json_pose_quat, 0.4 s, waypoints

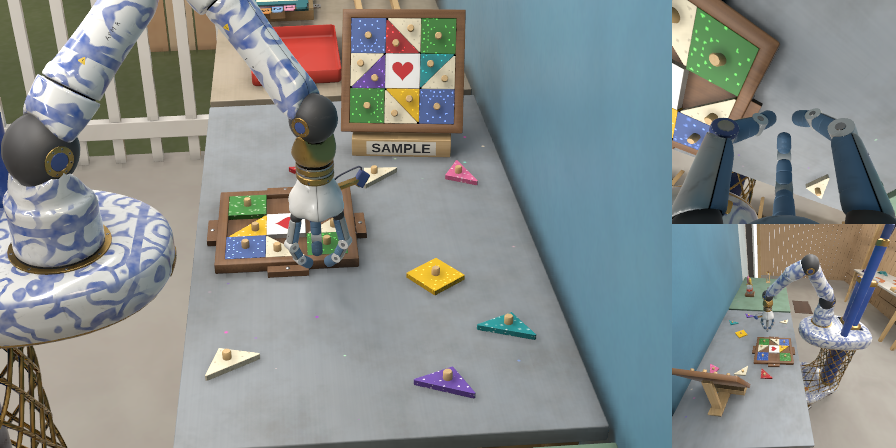R 464 24 62, 0 3 -100, 2 -100 -3, 22, tips 0 -19 147, 17 10 146, -17 10 146. Base. Camera 432 -1361 991, 4 85 -53, 100 -6 -2
{"arm": {"position": [0.464, 0.024, 0.062], "rotation": [0.013, -1.000, -0.012, 0.001], "gripper": 0.022, "thumb": [0.000, -0.019, 0.147], "index": [0.017, 0.010, 0.146], "middle": [-0.017, 0.010, 0.146]}, "base": [0.000, 0.000, 0.000]}

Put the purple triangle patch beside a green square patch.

{"arm": {"position": [0.548, -0.101, 0.063], "rotation": [0.005, -1.000, 0.003, 0.000], "thumb": [0.000, -0.018, 0.147], "index": [0.016, 0.010, 0.146]}}
